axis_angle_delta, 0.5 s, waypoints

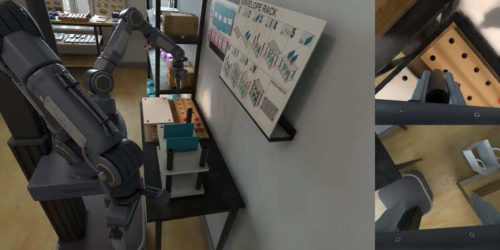R 207 -449 242, 0 0 -100, -33 -94 0, 110. L 494 496 157, 13 12 -98, 69 -72 0, 24. Base. Camera 250 -751 772, 21 78 -59, 98 -19 9

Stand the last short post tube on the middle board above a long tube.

right position: 0.0 0.0 0.0; rotation: 0.97 -0.22 0.07 0.1
left position: -5.7 -17.2 6.1; rotation: 0.00 0.02 -1.00 16.4; gripper: 0.0
base: 0.0 0.0 0.0
